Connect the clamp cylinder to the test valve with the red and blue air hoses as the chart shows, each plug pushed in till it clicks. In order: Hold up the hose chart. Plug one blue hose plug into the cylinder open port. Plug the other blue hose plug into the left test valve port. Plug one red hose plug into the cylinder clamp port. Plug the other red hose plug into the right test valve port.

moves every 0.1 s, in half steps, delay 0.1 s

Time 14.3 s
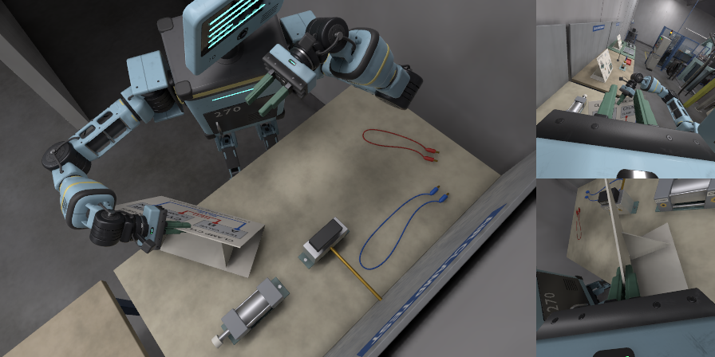C564 R422719314571569517472549417003e335696361 L482635353428521434431487571030e575678397

R418500432500528500500
R419498431500528500500
R419500428501528501500
R423500424501528501500
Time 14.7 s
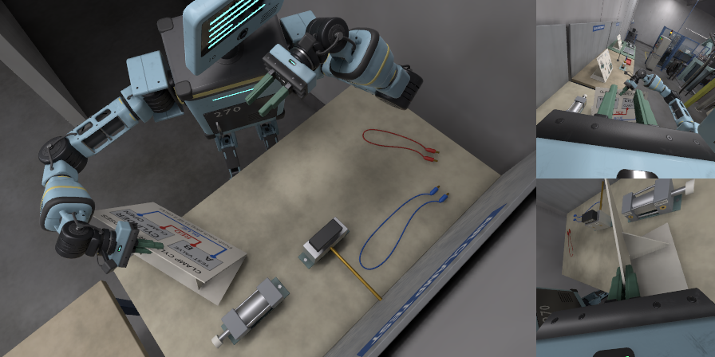C564 R404719299573569502456549424003e331696366 L482635353428521434431487571030e575678397

R426500421500528500500 L500500500
R429498418500528500500e514492483
R432500421500528500500e517490480
R442502431500524500500
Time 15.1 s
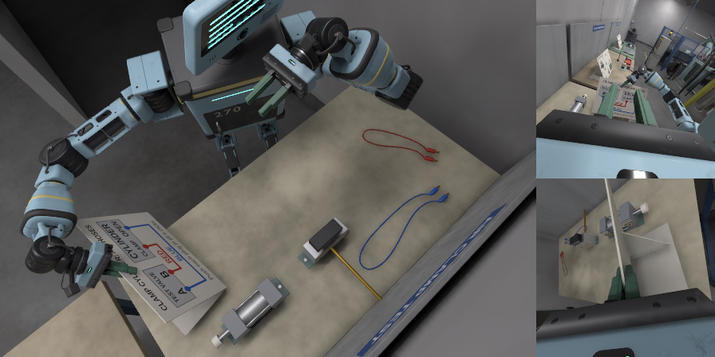C564 R388719282571569487441549435003e333696364 L482635353428521434431487571030e575678397

R456510446500520500500
R474518464500514500500
R488526481
R494528494503502500500
